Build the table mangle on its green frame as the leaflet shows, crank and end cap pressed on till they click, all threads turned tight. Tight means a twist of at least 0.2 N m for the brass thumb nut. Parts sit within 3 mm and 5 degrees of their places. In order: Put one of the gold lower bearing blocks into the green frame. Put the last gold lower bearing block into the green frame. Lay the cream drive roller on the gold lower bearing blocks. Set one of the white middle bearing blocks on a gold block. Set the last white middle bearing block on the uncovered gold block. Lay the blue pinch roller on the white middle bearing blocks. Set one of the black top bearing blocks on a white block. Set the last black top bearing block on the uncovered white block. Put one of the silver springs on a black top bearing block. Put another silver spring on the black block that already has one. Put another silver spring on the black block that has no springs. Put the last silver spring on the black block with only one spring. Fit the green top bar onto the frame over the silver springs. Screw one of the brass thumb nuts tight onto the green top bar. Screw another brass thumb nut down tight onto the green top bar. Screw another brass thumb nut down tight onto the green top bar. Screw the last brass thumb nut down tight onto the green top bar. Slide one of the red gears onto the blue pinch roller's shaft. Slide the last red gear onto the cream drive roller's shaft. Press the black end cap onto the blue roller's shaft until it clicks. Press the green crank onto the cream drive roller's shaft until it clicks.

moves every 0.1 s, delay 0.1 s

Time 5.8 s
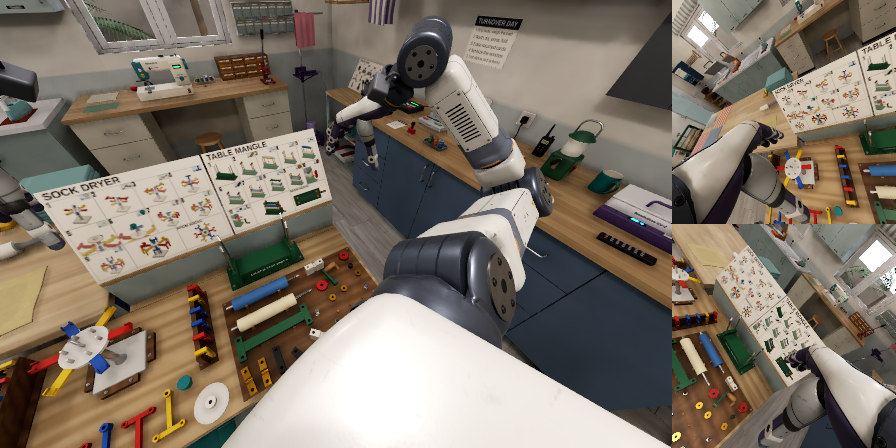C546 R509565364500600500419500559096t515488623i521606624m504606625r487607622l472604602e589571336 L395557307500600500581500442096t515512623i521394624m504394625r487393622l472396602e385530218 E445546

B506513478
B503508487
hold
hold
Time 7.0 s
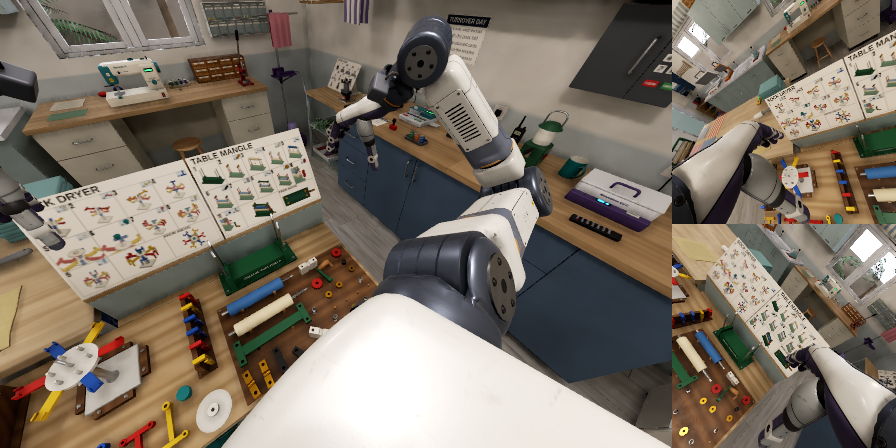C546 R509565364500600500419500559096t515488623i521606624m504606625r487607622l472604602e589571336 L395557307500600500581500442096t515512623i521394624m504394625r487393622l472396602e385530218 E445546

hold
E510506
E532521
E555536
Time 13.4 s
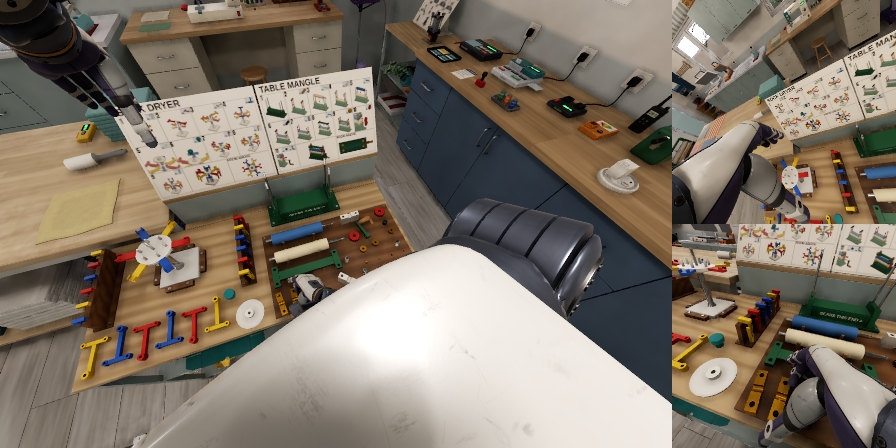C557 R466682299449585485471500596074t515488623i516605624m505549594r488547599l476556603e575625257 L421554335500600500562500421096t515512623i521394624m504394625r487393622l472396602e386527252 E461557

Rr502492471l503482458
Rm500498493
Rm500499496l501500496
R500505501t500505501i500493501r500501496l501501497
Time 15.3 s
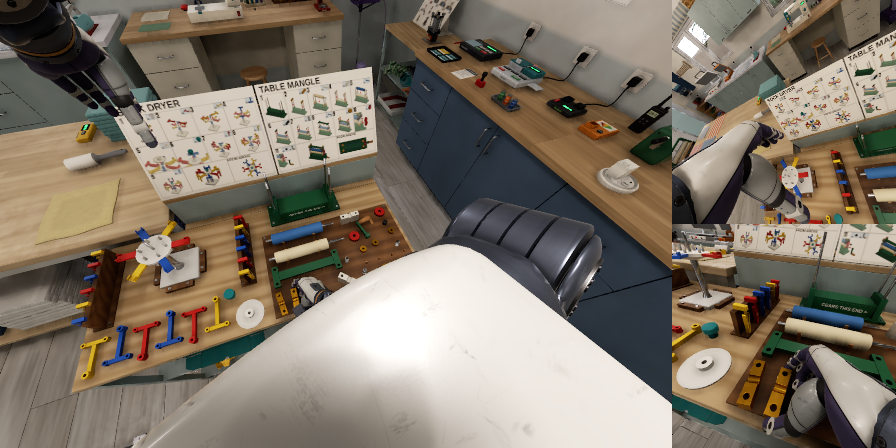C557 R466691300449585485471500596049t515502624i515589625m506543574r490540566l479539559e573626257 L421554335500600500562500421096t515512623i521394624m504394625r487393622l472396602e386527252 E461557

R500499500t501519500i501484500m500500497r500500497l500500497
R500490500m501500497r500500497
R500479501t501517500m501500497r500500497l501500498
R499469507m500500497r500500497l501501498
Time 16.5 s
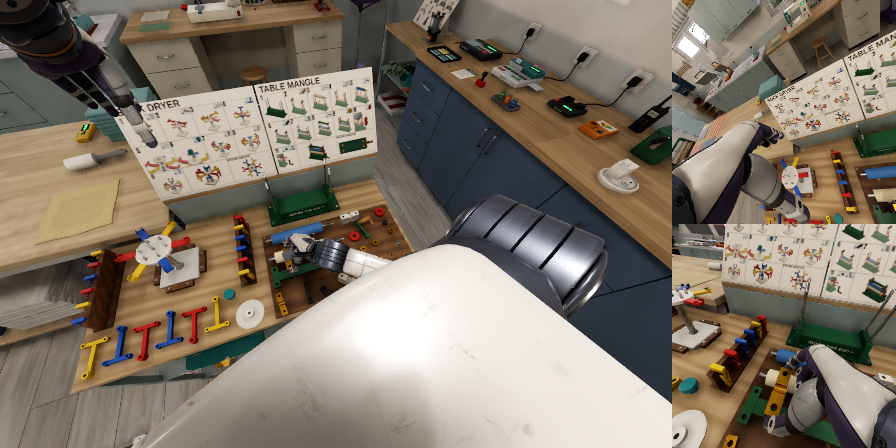C557 R462663327449585484471500596048t515504624i515589625m506544564r491541557l479540552e573627282 L421554335500600500562500421096t515512623i521394624m504394625r487393622l472396602e386527252 E461557

R492473546
R492473546t502517500m500501499r500501499l500501499e488491543
R492473545500499500500
R492473546
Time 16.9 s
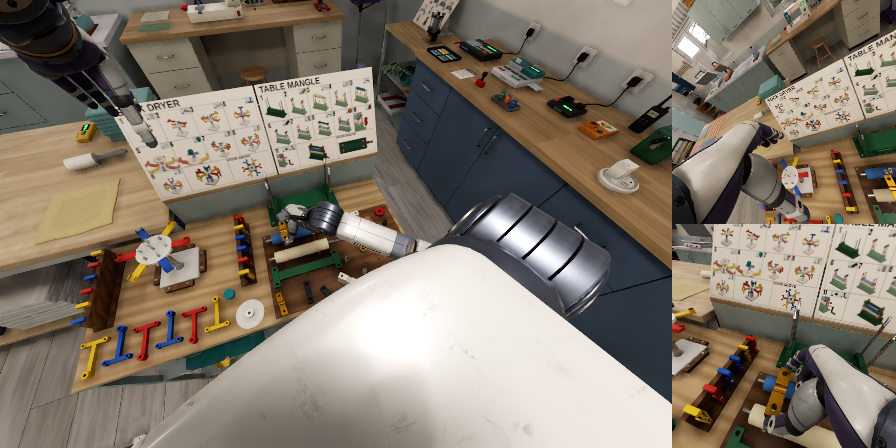C557 R458651349449585484471500596049t515504624i515589625m506545563r490542556l478542551e567623304 L421553335500600500562500421096t515512623i521394624m504394625r487393622l472396602e386527252 E461557

R492473545
R492473544
R492473545
R490474546
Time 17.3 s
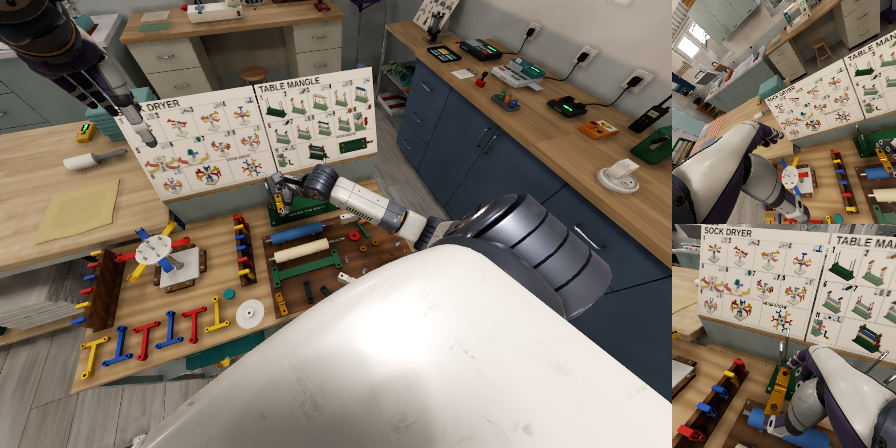C557 R455641366450585484470501595049t515504625i515589625m506545562r490542556l478542551e562619315 L421553335500600500562500421096t515512623i521394624m504394625r487393622l472396602e386527252 E461557

R487476545
R479485541
R471494536
R470501525
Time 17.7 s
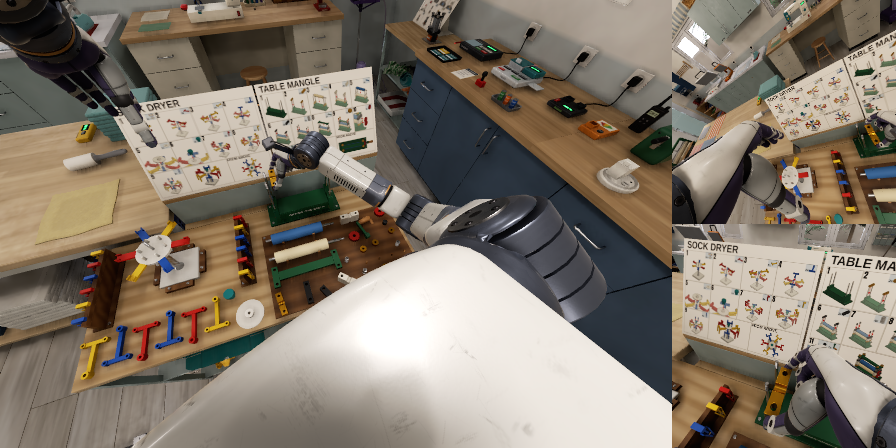C557 R448633384449585483470501595049t515504625i515589625m506545562r490542556l478542551e552614327 L421553335500600500562500421096t515512623i521394624m504394625r487393622l472396602e385527252 E461557

R476504515501500500500
R486504506
hold
hold
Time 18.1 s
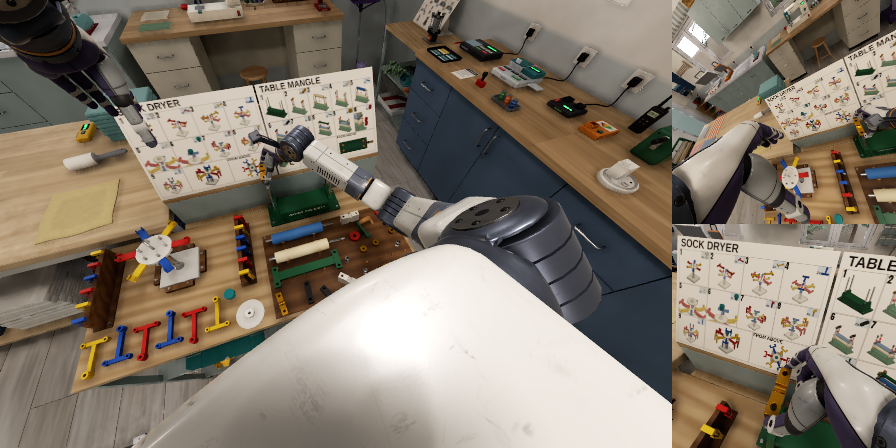C557 R440635391450585484470500595049t515504625i515589625m506545562r490542556l478542551e540611330 L421553335500600500562500421096t515512623i521394624m504394625r487393622l472396602e386527252 E461557

hold
R501502500
R500505499
R500507499500501500500
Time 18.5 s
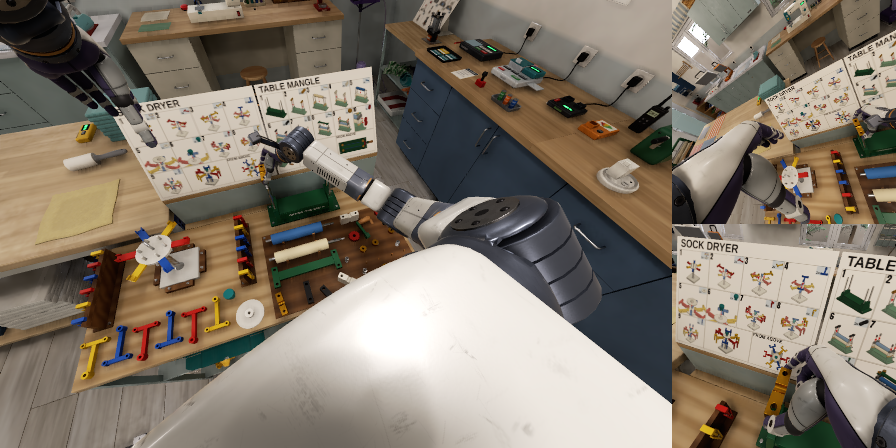C557 R440635391449585484470500595049t515504625i515589625m506545562r490542556l478542551e540612330 L421553335500600500562500421096t515512623i521394624m504394625r487393622l472396602e386527252 E461557

R500506499
R501503500
hold
hold
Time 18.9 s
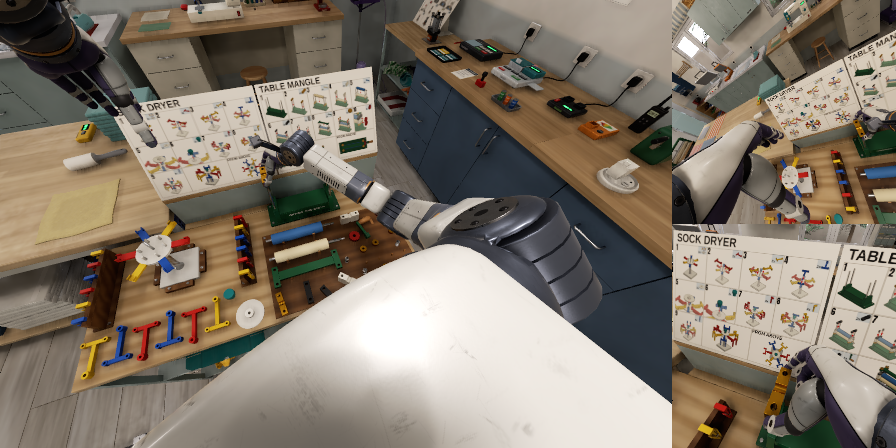C557 R440638390449585484471500596049t515504625i515589625m506545562r490542556l478542551e540612329 L421553335500600500562500421096t515512623i521394624m504394625r487393622l472396602e386527252 E461557

hold
R500516500
R500533500
R500542499
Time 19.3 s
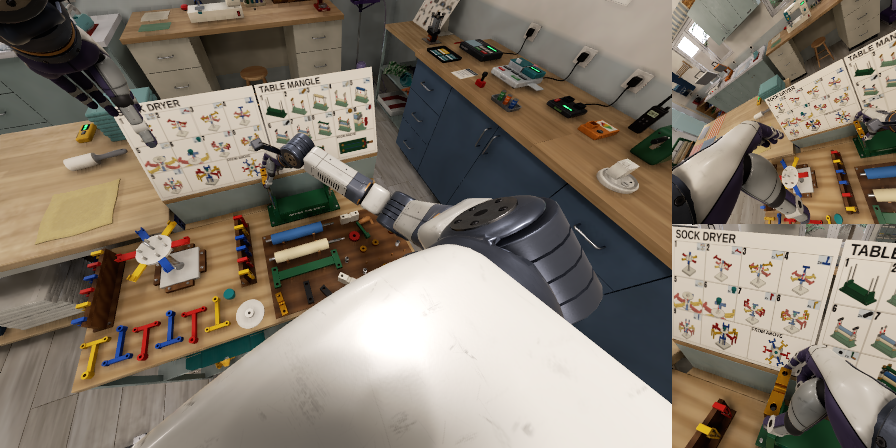C557 R440644390449585484471500596049t515504625i515589625m506545562r490542556l478542551e540614328 L421553335500600500562500421096t515512623i521394624m504394625r487393622l472396602e386527253 E461557

R500540500e498506493
R501540500
R501538500
R500538499
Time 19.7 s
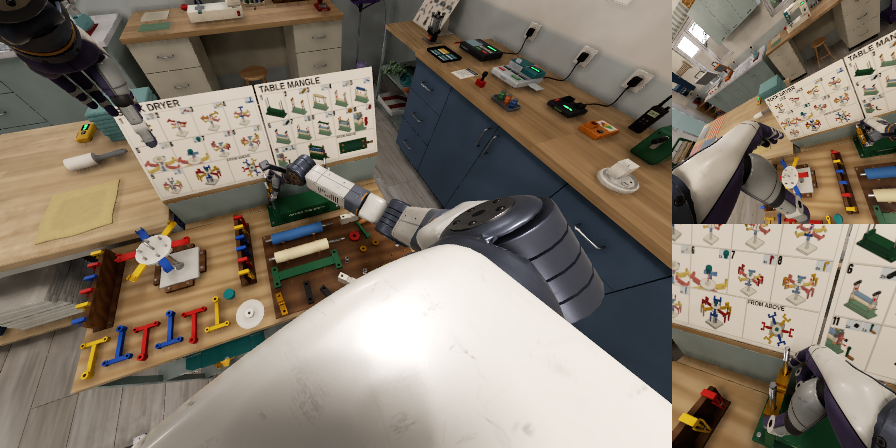C557 R440659390449585484471500596049t515504625i515589625m506545562r490542556l478542551e539616325 L421553335500600500562500421096t515512623i521394624m504394625r487393622l472396602e386527252 E461557

R500536499
R501524500
R500511500
hold
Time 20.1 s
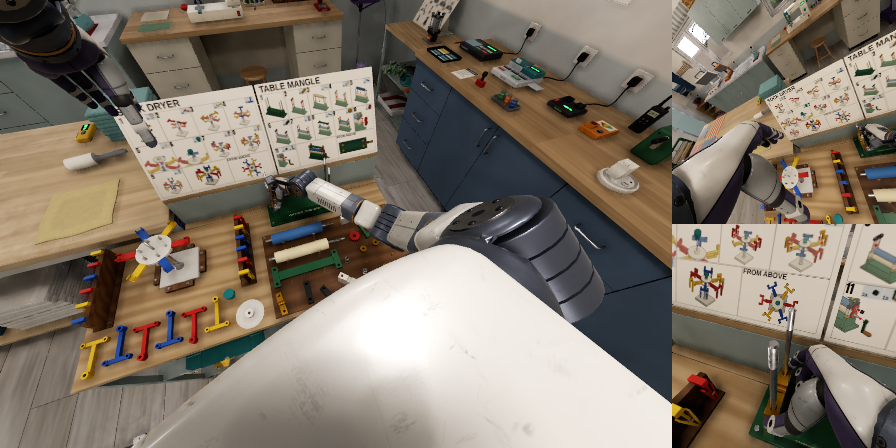C557 R440672390449585484471500596049t515504625i515589625m506545562r490542556l478542551e536617323 L421553335500600500562500421096t515512623i521394624m504394625r487393622l472396602e386527252 E461557

hold
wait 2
R500500500t501512500i500488500
Rt500504500i500496500
Rt500499500i500501500
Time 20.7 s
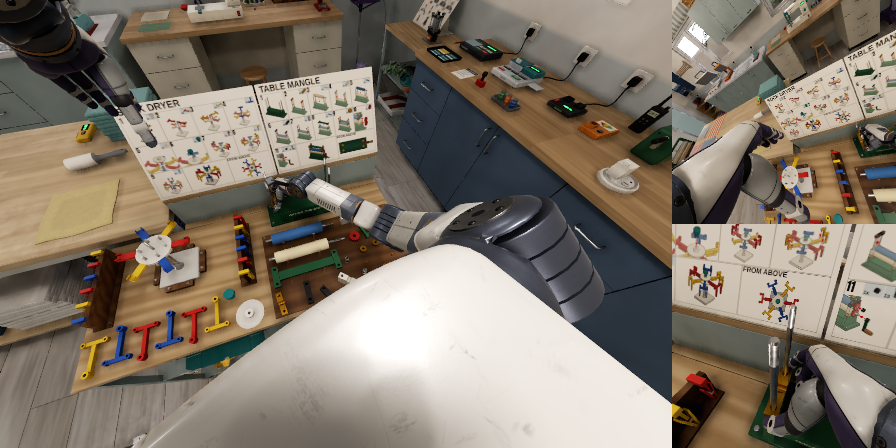C557 R440672390449585485471500596049t515503624i515589625m506545562r490542556l478542551e535618323 L421553335500600500562500421096t515512623i521394624m504394625r487393622l472396602e386527252 E461557

Rt500497500i500503500
Rt500495500i500505500
Rt500492500i500508500m500499505r500500503l500498504
Rt500495500m500498507r500499504l500499503
Ri500503500m500499508r500498507l501498506
R502499500m500499507r500500504l500499503
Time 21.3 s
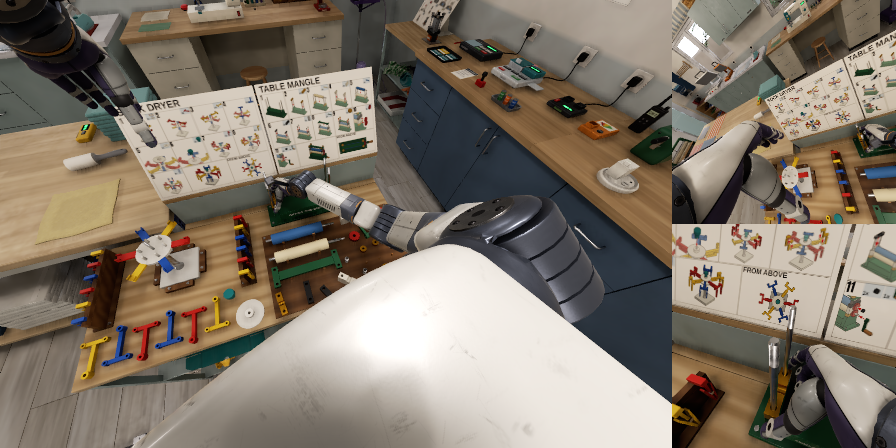C557 R440672390449585485471500596062t515495624i515599625m506544568r490542559l478541554e535618323 L421553335500600500562500421096t515512623i521394624m504394625r487393622l472396602e386527252 E461557

R510490501m500500505r500500504l500500503
R519481500r500500502l500500502
R525478488500499500500r500500502
R526481473500498500500r500500502
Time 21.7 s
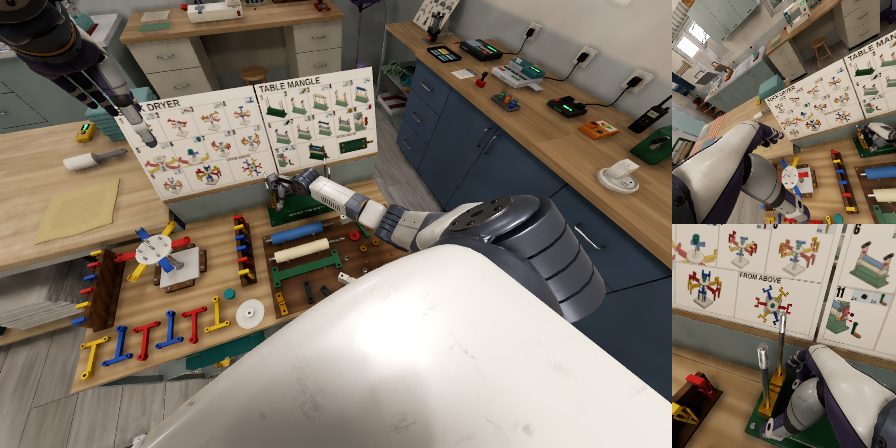C557 R445667390449585485471500596061t515495624i515599625m506543574r490541564l478540558e544618322 L421553335500600500562500421096t515512623i521394624m504394625r487393622l472396602e386527252 E461557

R521491458500498500500r500500502l500500501
R514501449500498500500r500499501
R510507443499497500500r500499501e527511472
R508508443499497500500e524509471
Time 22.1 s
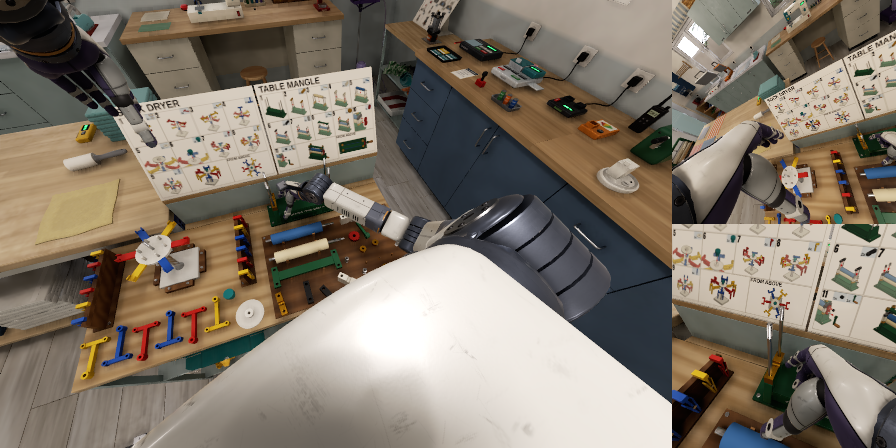C557 R452664375450585484469499595061t515495624i515599625m506544574r490541566l478540559e555622314 L421553335500600500561500421096t515512623i521394624m504394625r487393622l472396602e385527252 E461557

R507510445499497500500l501499501
R505512444500497501500
R503513444500497501500
R501514444499497500500
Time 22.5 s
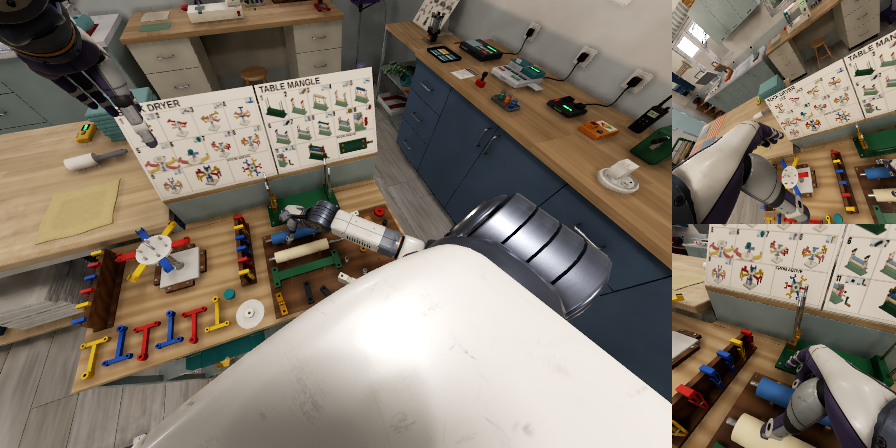C557 R455668351450585482465500594061t515495624i515599625m506544574r490540566l479539560e563626301 L421554335500600500562500421096t515512623i521394624m504394625r487393622l472396602e386527252 E461557

R500514445
R500515444500498500500
R500515444500497500500
R501515444500497500500e506501461
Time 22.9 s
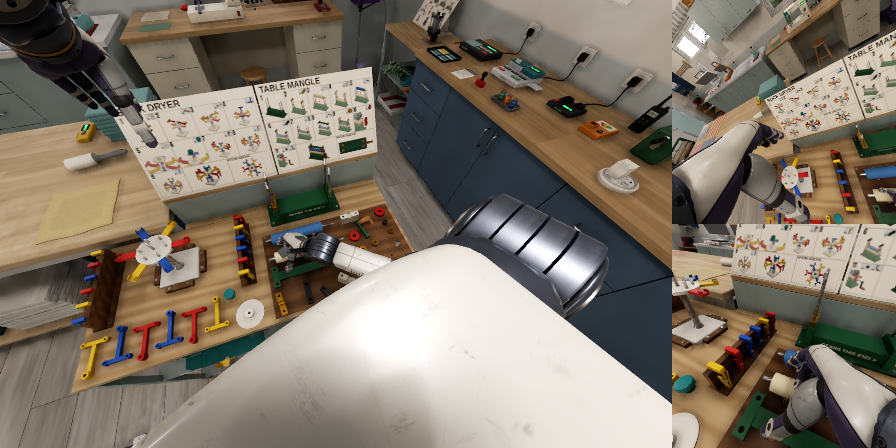C557 R456674327451585480462500593061t515495624i515599625m506544574r490540566l479539560e566630283 L421554335500600500562500421096t515512623i521394624m504394625r487393622l472396602e386527252 E461557

R501514446500497500500
R501513447
R501511456500498500500
R500508468e503497482
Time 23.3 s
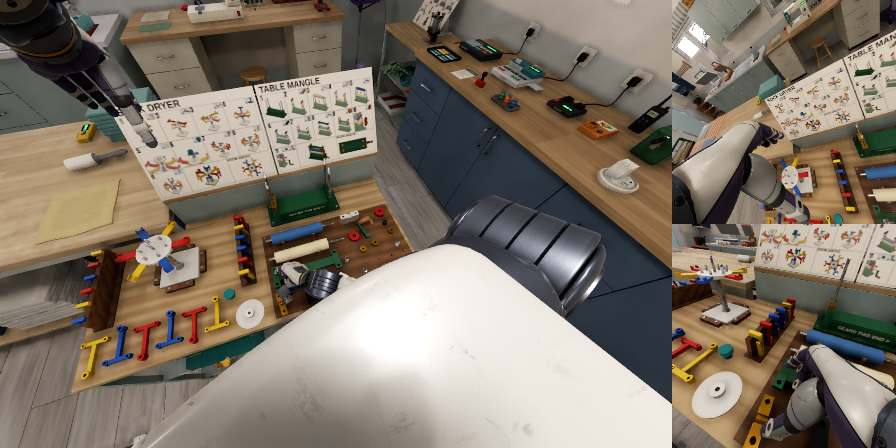C557 R456680301452585478458500591061t515495624i515599625m506544574r490540566l479539560e568629262 L421554335500600500562500421096t515512623i521394624m504394625r487393622l472396602e386527252 E461557

R500505483e503499496
Re501500500
hold
hold
